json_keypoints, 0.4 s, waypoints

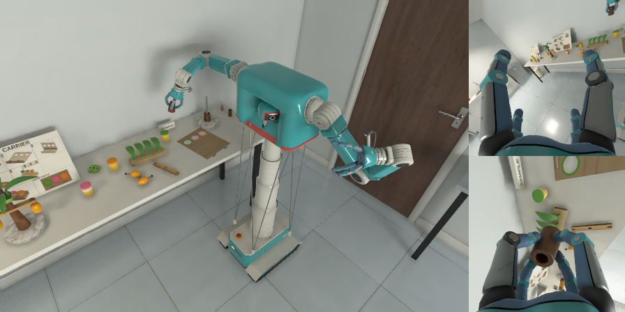R 323 -528 334, 23 -35 -91, 68 73 -11, 32, tips 0 -22 123, 22 0 123, 0 23 123, -24 0 123. L 188 468 522, 72 -69 -14, -66 -73 21, 126, tips 0 73 123, 73 0 123, 0 -73 123, -73 0 123. Base. Camera 978 828 1163, -50 -59 -64, -78 63 2
{"right": {"points": [295.6, -486.0, 443.2, 305.2, -546.5, 336.8, 340.6, -508.6, 331.2], "thumb": [0.0, -22.3, 122.7], "index": [21.7, 0.0, 123.0], "middle": [0.0, 23.3, 122.8], "ring": [-23.6, 0.0, 122.6]}, "left": {"points": [102.1, 550.4, 538.0, 140.1, 415.2, 537.2, 235.9, 521.2, 506.3], "thumb": [0.0, 72.7, 123.1], "index": [72.8, 0.0, 123.1], "middle": [0.0, -72.8, 123.1], "ring": [-72.8, 0.0, 123.1]}, "base": [0.0, 0.0, 0.000]}

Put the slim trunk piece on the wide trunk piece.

{"right": {"points": [178.5, -553.3, 453.2, 170.7, -597.7, 340.5, 203.8, -580.2, 337.5], "thumb": [0.0, -13.5, 119.1], "index": [7.9, 0.0, 117.6], "middle": [-1.0, 10.4, 117.8], "ring": [-10.8, 0.0, 117.9]}, "left": {"points": [102.3, 550.5, 538.0, 140.2, 415.2, 537.2, 236.0, 521.2, 506.3]}}
